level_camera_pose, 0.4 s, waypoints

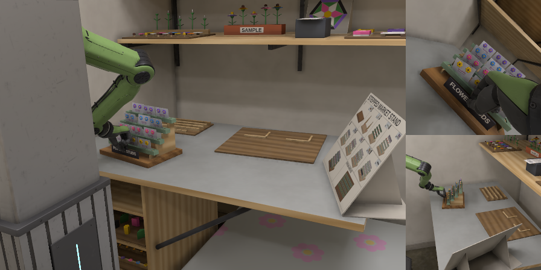R -327 511 1476, 22 94 25, 41 -32 85, 0, tips 22 47 122, 19 61 127, 6 34 78, -10 33 67. Base. Camera 559, -1 30 95, 100 3 0
R418628619522594525541468585000t500500500i500500500m500500500r500500500 B500500500

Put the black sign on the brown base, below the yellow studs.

R418630619522594525541467585000t501505498i500493498
